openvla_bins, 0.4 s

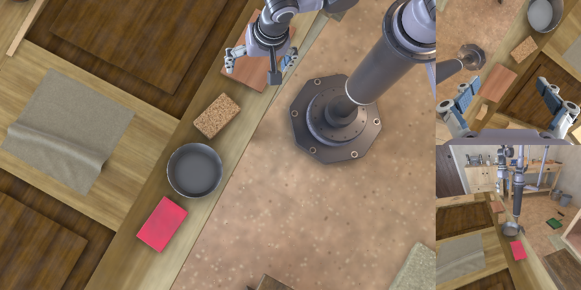R 83 -165 1058, -10 31 94, -99 5 -12, 106. Camera 1226, 0 -19 -98

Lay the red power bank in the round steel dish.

87 189 139 95 118 157 255
